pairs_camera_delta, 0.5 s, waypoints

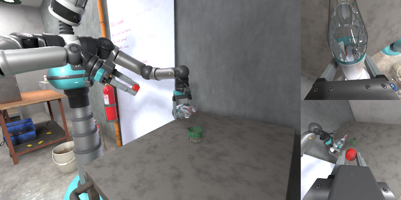R -59 -42 540, 84 47 28, -14 68 -72, 33. L 169 83 772, 6 96 27, -98 10 -14, 65. Camera 1100, -7 -97 -24

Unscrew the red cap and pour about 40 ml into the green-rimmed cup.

R: position x=+0 y=+0 z=+0 grip=-33 | L: position x=+0 y=-2 z=-1 rotation rx=+0.1 ry=+0.0 rz=+0.0 grip=-4
